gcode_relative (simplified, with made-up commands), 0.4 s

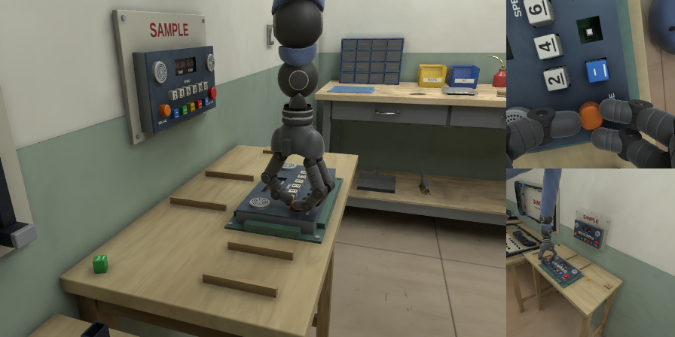R 363 -666 54, 0 1 -100, 1 100 1, 12, tips 0 -20 159, 15 17 161, -15 12 160. Base. Camera 1023 -329 404, -78 -53 -34, -55 83 -2

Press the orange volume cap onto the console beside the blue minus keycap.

G91 G1 X-0.6 Y0.3 Z-9.4 A0.0 B0.0 C0.0 S0.0
M100 (index) 0.0 1.1 0.8
